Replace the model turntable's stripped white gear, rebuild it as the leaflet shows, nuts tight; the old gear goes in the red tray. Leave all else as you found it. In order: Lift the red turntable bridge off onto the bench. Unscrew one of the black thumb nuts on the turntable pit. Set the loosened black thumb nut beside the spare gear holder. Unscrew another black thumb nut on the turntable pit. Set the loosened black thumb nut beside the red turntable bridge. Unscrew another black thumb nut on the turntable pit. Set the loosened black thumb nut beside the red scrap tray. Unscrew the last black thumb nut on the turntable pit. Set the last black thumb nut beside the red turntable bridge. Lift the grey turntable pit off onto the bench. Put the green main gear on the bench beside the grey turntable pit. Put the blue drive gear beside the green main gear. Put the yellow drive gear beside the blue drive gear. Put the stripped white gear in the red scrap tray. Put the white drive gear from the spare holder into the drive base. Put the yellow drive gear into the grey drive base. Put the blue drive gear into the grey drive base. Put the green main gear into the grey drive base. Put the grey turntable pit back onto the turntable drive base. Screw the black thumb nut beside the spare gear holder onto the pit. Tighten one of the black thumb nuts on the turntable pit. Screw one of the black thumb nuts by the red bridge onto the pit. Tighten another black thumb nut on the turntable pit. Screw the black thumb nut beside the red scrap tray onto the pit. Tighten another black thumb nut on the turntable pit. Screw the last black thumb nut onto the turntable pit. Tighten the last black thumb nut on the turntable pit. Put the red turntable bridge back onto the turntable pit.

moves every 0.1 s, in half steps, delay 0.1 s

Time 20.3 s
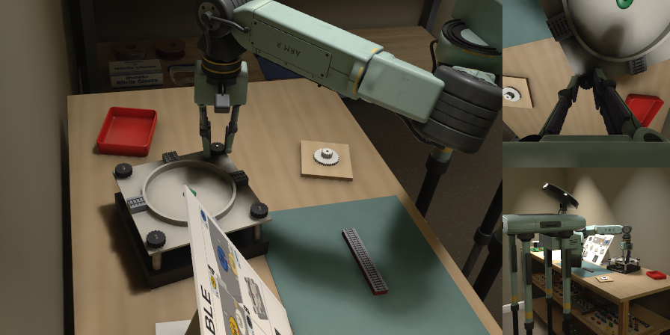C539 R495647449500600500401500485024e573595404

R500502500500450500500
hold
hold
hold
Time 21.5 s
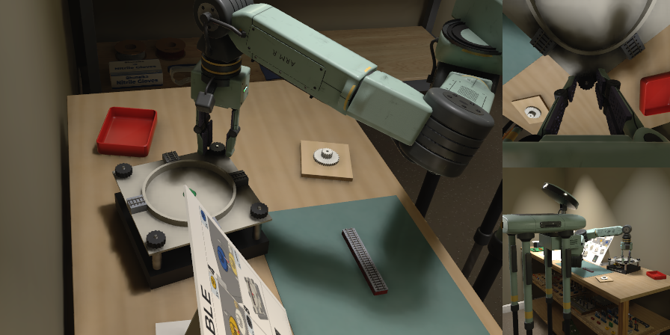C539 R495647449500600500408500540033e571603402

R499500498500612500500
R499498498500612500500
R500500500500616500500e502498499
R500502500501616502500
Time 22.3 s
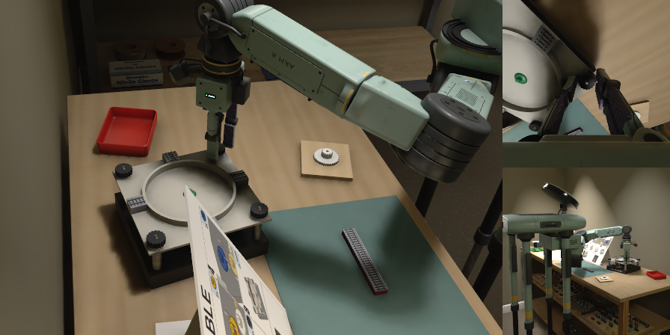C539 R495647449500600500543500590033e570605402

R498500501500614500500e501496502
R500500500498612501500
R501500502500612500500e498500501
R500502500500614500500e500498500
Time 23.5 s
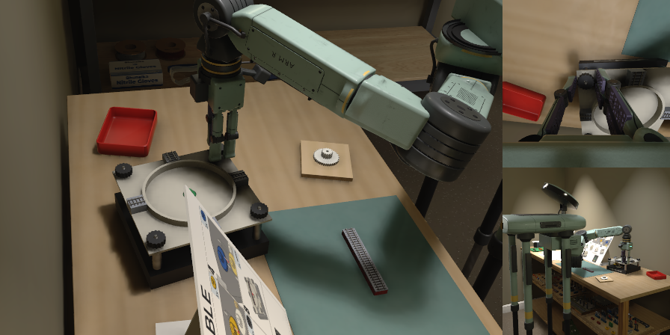C539 R495647449500600500529500404033e570605402

R500500500500580500500e500500500
R501500502500538500500e509474503
R500498500498474501500
R500498500500418500500
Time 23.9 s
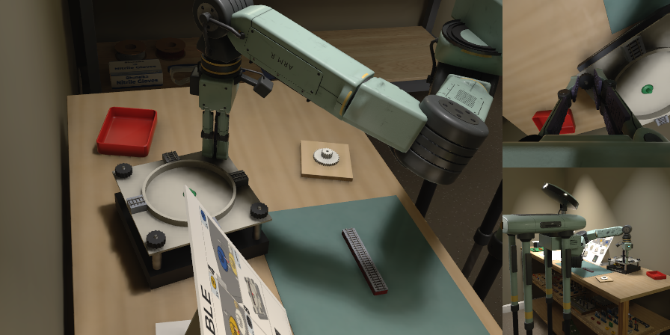C539 R495648450500600500484500401025e570606402

R500498500500386500500
R500498500500384500500e508474506
R500498500500382500500
R500500500500382500500
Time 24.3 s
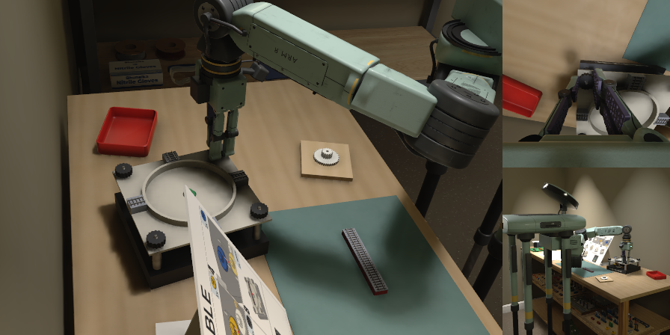C539 R495648450500600500557500418024e572600403

R500500500500382500500e506476506
R500500500500382500500e500498500
R500500500500382500500e497504499
R500500500500382500500e501496502
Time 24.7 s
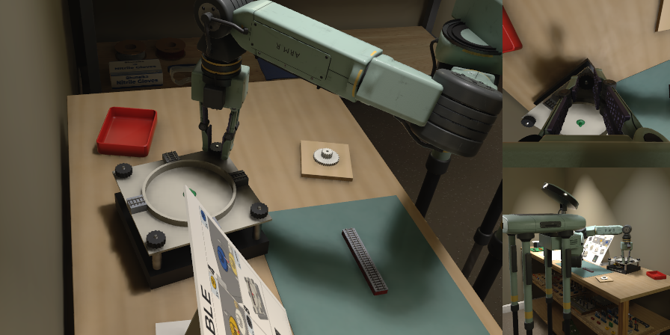C539 R495648449500600500599500487024e573596404

R500500500500382500500e500500500
R500500500502380499500
R500500500502384499500e499504498
R500500500500384500500e500500500
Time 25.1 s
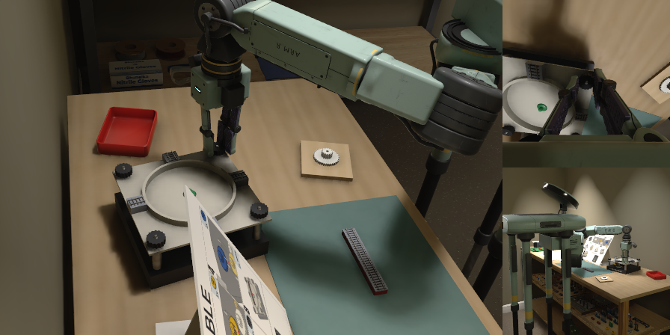C539 R495647449500600500576500565024e573596404

R500500500500384500500e497512497
R500500500500382500500
R500500500500382500500e500502500
R500500500500384500500e499504498
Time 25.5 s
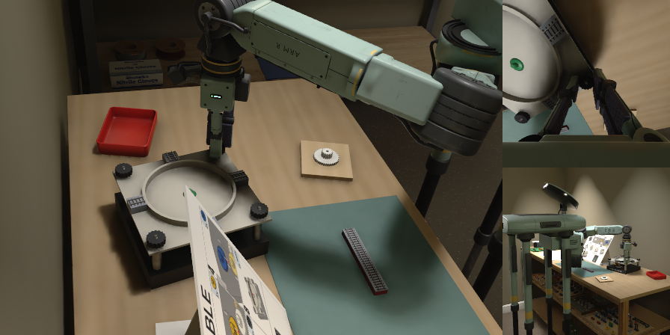C539 R495647449500600500504500600024e573596404

R499500498500382500500e502500499
R499500498500382500500e502498499
R499500498500380500500e502500499
R499500498501382502500e499508496
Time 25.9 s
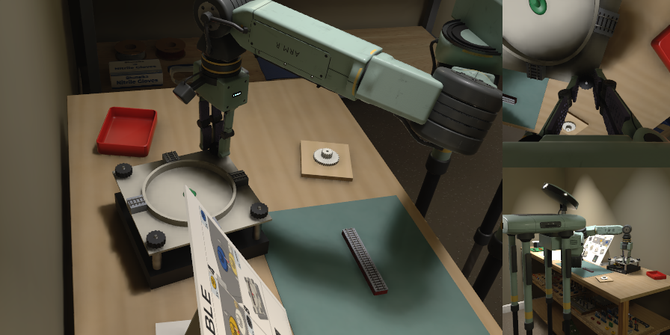C539 R495647450500600500429500570024e573596404

R500500500500382500500
R499500498500382500500e499504498
R499500498500380500500e502500499
R499500498500388500500
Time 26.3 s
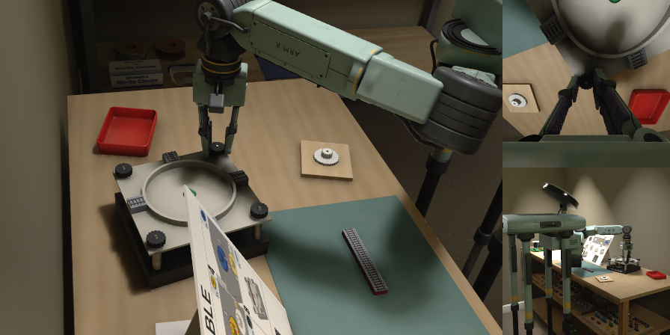C539 R495647450500600500400500495024e573595404

R499500498500428500500
R499500498500472500500
hold
hold
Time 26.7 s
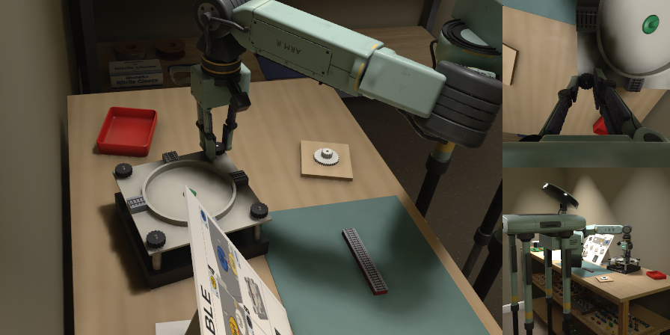C539 R495647450500600500411500454024e574593405

R499500498500510500510
R501500497500526500509
R499500498500560500500
R500500500500592500500
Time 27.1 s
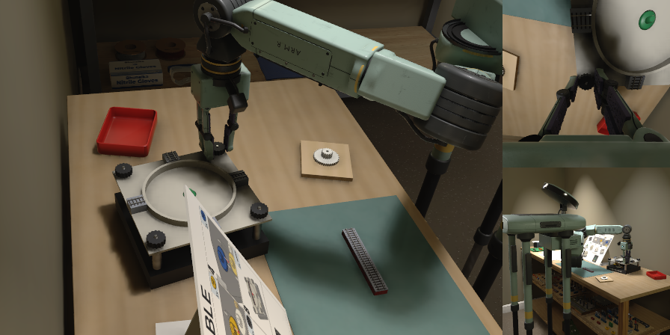C539 R495647449500600500406500465031e574594405

R500500500500610500500
R500502500500614500500e488542489
R500500500501614502500
R501500502500614500500
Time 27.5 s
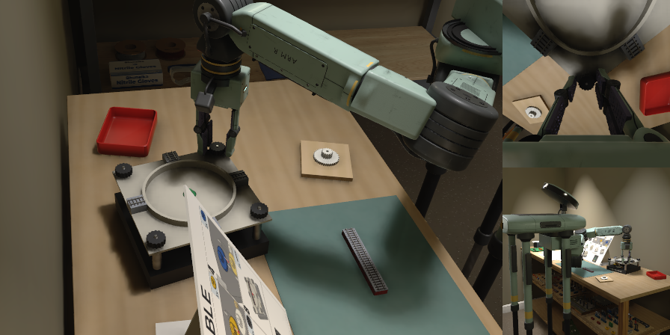C539 R495647449500600501408500540033e572601403

R500500500498614501500e496510499
R500500500498614501500e500498500
R500500500500614500500
R500500500500614500500e499506498
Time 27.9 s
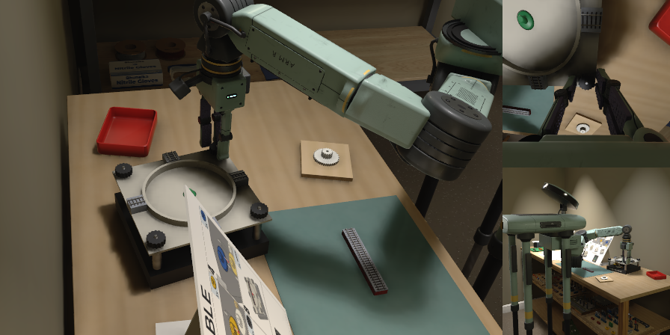C539 R495647449500600500465500594033e570604402

R500502500500614500500e501496502
R500500500500612500500
R500498500500614500500e502498499
R498500501500612500500e502498499
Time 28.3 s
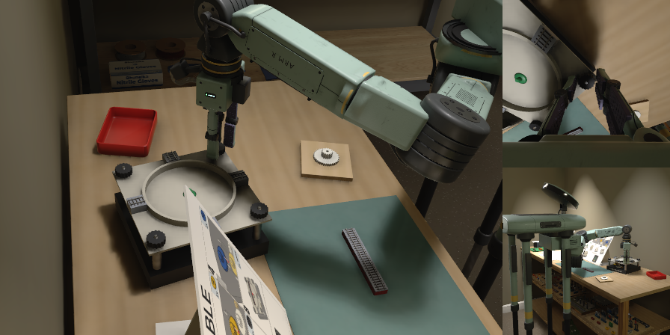C539 R495647449500600500543500590033e570605402

R500500500500614500500e500498500
R500500500500614500500e501494502
R500500500500616500500
R500500500500612500500e497508499
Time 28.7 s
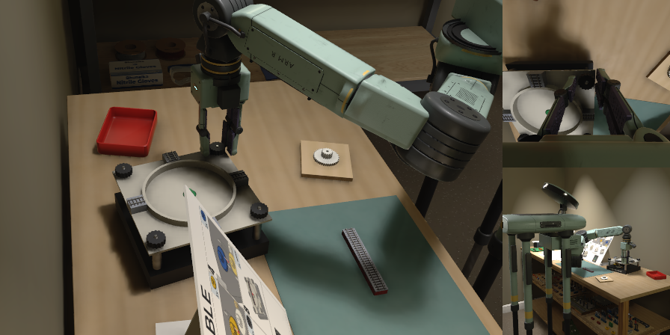C539 R495647449500600500595500532033e570605402

R500500500500616500500e502498499
R500500500500612500500
R500500500500612500500e503494501
R498502501500614500500e503494501
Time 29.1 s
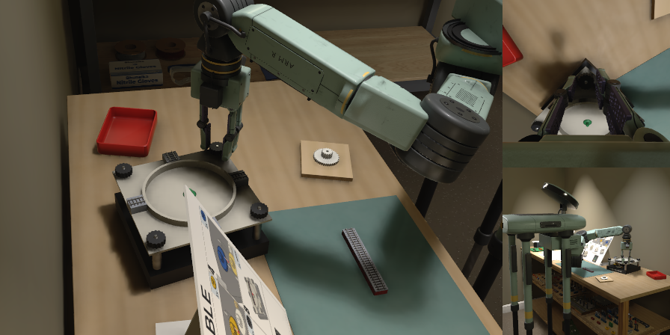C539 R495647449500600500589500454033e570605402

R500500500500614500500
R501500502500614500500e502498499
R500500500500612500500e502496499
R502500499500608500467
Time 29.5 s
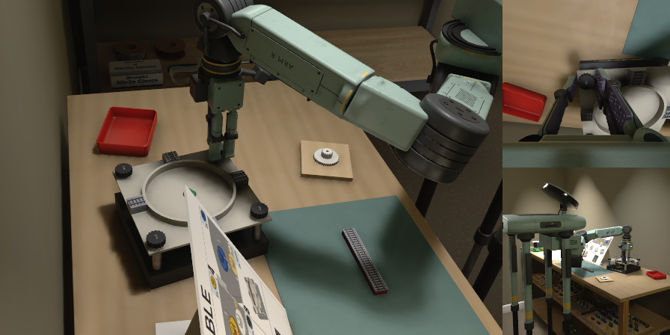C539 R495648450500600500528500404033e570605402

R500500500500578500500
R500500500500538500500
R500500500500474500500
R500500500500416500500
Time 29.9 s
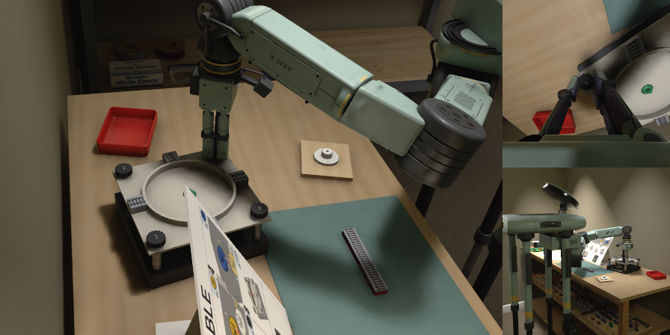C539 R495648450500600500485500401025e569607402

R500500500500388500500
R500500500500384500500
R499500498500382500500e514458510
R499500498500384500500
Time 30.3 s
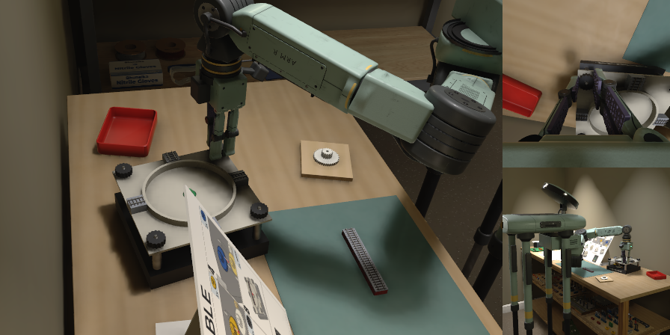C539 R495648450500600500558500418024e571602402

R499500498500382500500e509468510
R499500498500382500500e501492502
R499500498500382500500
R499500498500380500500e497504499
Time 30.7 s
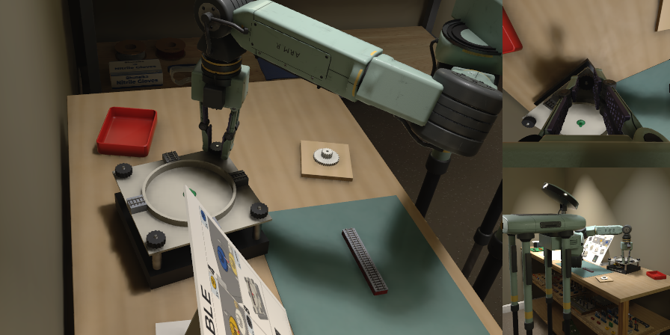C539 R495647450500600500599500487024e573596404

R499500498500382500500
R499500498500382500500e497512497
R499500498500382500500
R499500498502384499500e499506498
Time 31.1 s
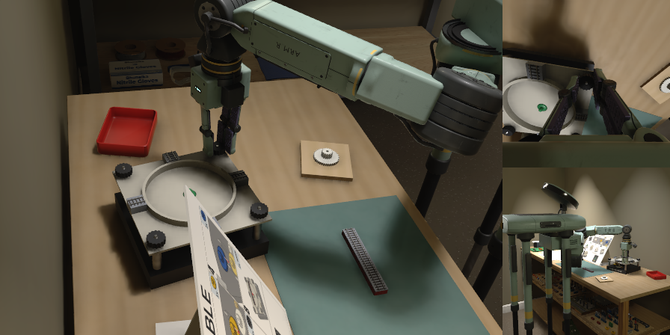C539 R495647449500600500576500565024e573596404

R499500498502382499500e499504498
R500500500500382500500e500498500
R500500500500382500500e500500500
R500500500500384500500e502500499
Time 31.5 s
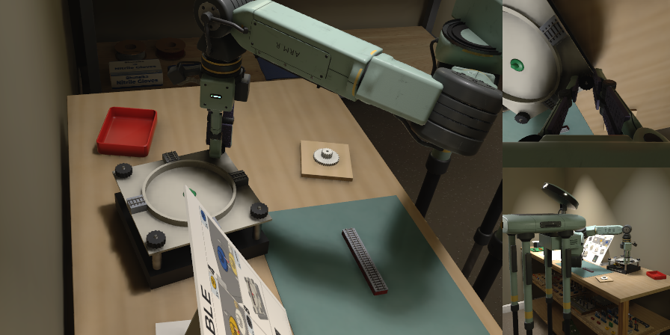C539 R495647449500600500503500600024e573596404

R500500500500382500500e499508498
R500500500502380499500
R500500500502382499500e501504497
R500500500500384500500e501502497
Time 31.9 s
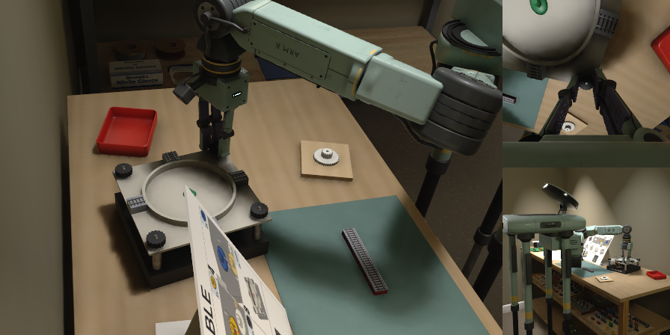C539 R495647449500600500429500570024e573596404

R500500500500382500500e503506495
R500500500500382500500e502498499
R500500500500382500500
R500500500500388500500e502500499
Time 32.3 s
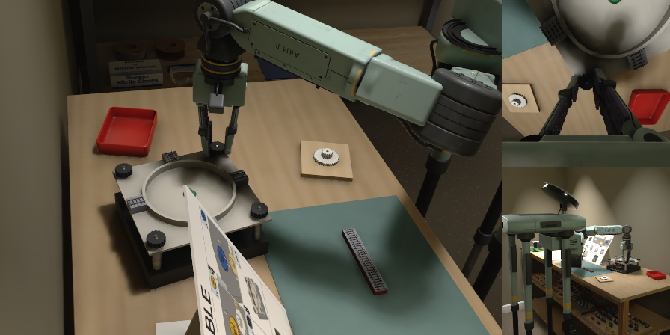C539 R495647449500600500400500495024e573596404

R500500500500428500500
R500500500500472500500
hold
hold
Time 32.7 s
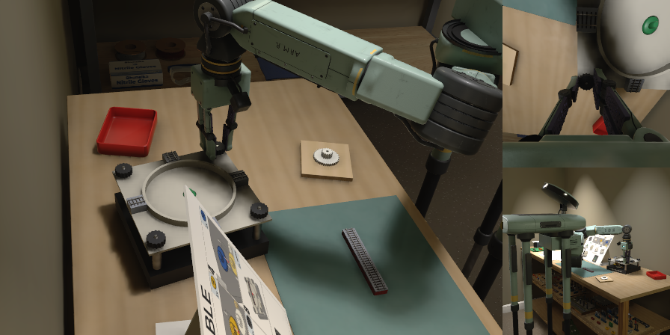C539 R495647450500600500411500454024e573595404

R500500500500510500510
R500500500500526500500e496516495
R500500500500560500500
R500502500500592500500
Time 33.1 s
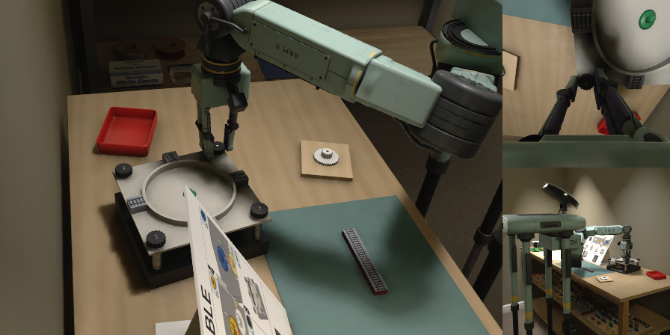C539 R495647449500600500406500465031e573597404

R500500500500610500500
R500500500500612500500
R500500500501614502500
R499502498500614500500e499512496
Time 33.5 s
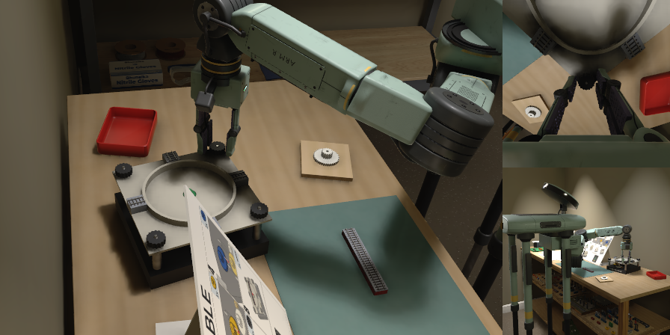C539 R495647449500600500408500540034e571603402

R499500498498614501500
R500498500498614501500e498502501
R500500500500614500500e504492501
R500500500500612500500
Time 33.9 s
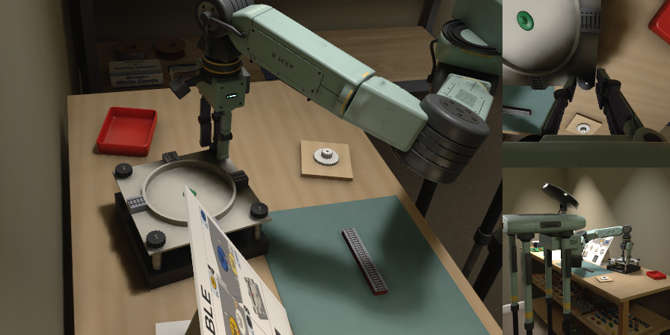C539 R495647449500600500465500594034e570605402

R500500500500612500500e497508499
R500502500500614500500e500498500
R500500500500614500500
R500498500500614500500e502498499
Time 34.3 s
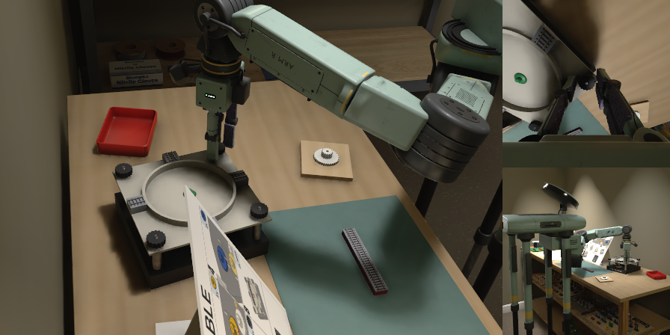C539 R495648449500600500543500590034e570605402

R498500501500614500500e503494501
R500500500500614500500
R500500500500614500500e501494502
R500502500500614500500
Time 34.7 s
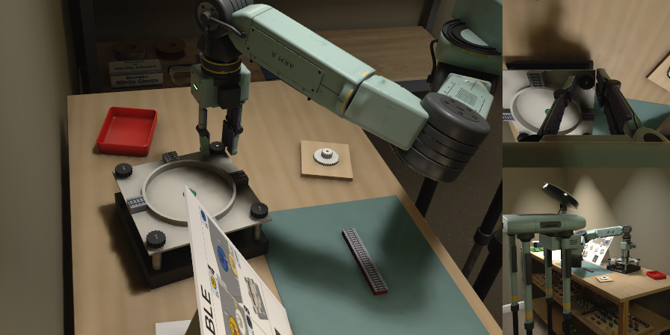C539 R495647449500600500595500531034e570605402

R500500500500612500500e497508499
R501500502500614500500e500498500
R500500500500612500500e503492501
R500500500500614500500
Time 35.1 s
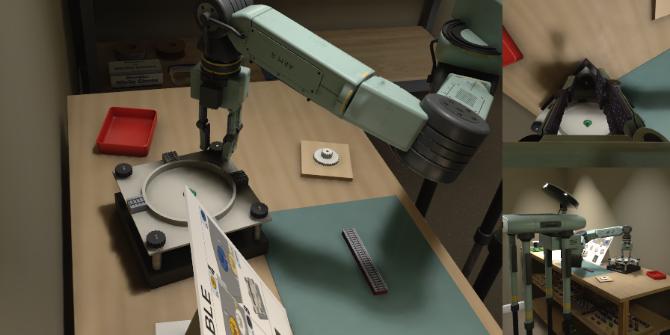C539 R495647449500600500589500454034e570605402

R500500500500614500500e502500499
R500500500500614500500
R502498499500614500500
R500500500500606500466e497510499
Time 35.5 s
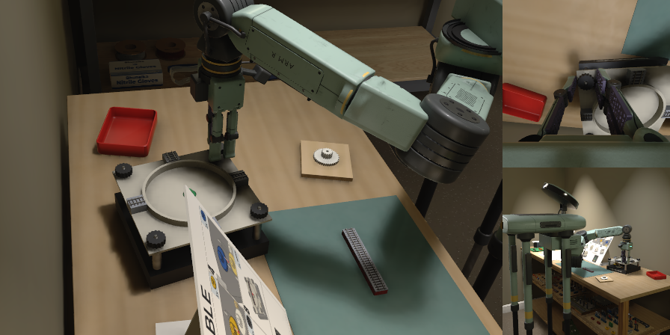C539 R495647449500600500528500404034e570605402

R498502501500580500500
R500500500500538500500
R500500500500472500500
R500500500500418500500
